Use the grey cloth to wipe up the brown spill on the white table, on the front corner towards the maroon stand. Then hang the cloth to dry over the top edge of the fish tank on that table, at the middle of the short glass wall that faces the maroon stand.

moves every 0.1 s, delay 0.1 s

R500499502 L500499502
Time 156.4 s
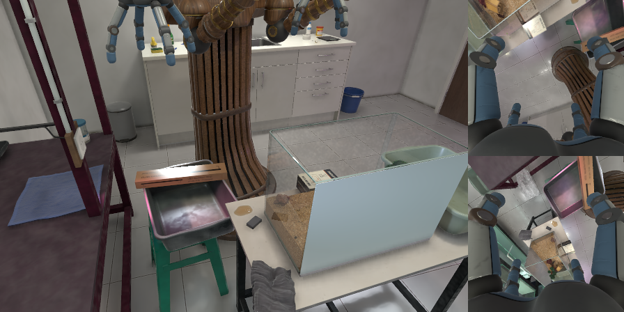C532 R447539448500600500583500556195t500390679i609500679m500609679r391500679e517499519 L572535521500600500418500443195t500610679i610500679m500390679r390500679e630499600

R500501502 L500501502
R500506502e500509499 L500506502e500509498
R501512502e500517499 L501513502e500517498
R501518501e500523498 L501519502e500522498
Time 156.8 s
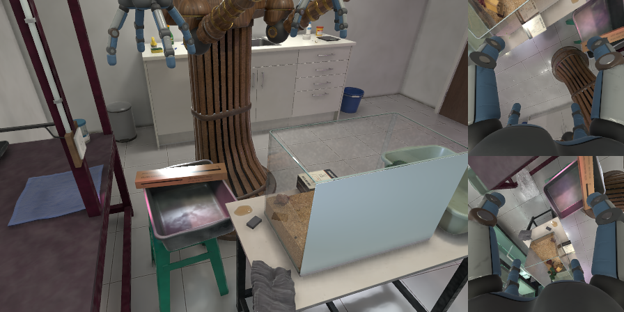C532 R447543448500600500583500556195t500390679i609500679m500609679r391500679e517503519 L572538521500600500418500443195t500610679i610500679m500390679r390500679e630503600

R500523501e501524498 L501524501e501524498
R500525502e502524498 L500525501e502525498
R500520502e501522499 L500520502e501522498
R500517502e500521499 L500518503e500521499
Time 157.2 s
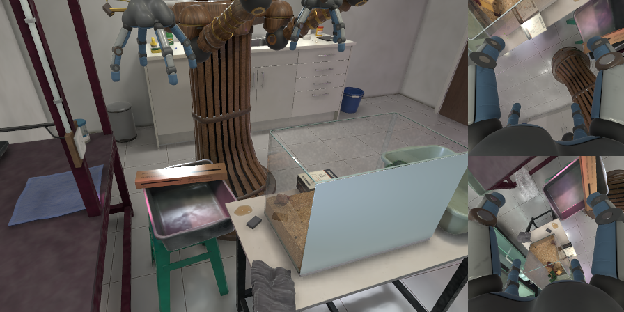C532 R447553448500600500583500556195t500390679i609500679m500609679r391500679e517512519 L573549520500600500418500443195t500610679i610500679m500390679r390500679e630512600

R500517502e500522499 L500518503e500522498
R501519502e501523499 L500519502e500522498
R501519502e501522499 L500519501e500522498
R500518502e500522499 L500519501e500522498
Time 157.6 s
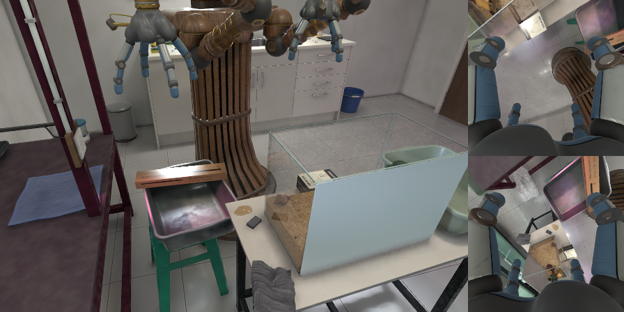C532 R447562448500600500583500556195t500390679i609500679m500609679r391500679e518521519 L572557521500600500418500443195t500610679i610500679m500390679r390500679e631521600

R500518502e500522498 L500519502e500522498
R500517502e500521499 L500517502e499521499
R500518502e500522499 L501518502e500522499
R501518501e500522499 L500518502e500522498
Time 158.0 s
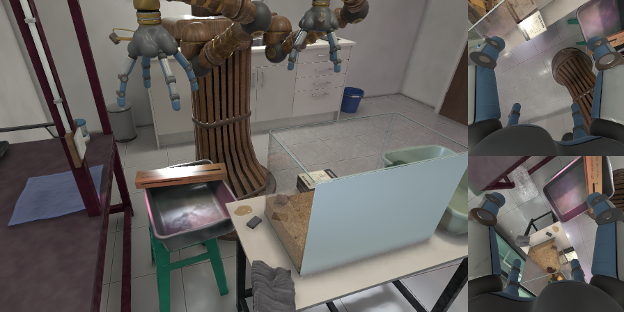C532 R447570448500600500583500556195t500390679i609500679m500609679r391500679e517529519 L572566521500600500418500443195t500610679i610500679m500390679r390500679e630529600

R501514501e499520499 L500515502e498520498
R500507502e498514499 L500508501e498513498
hold
hold
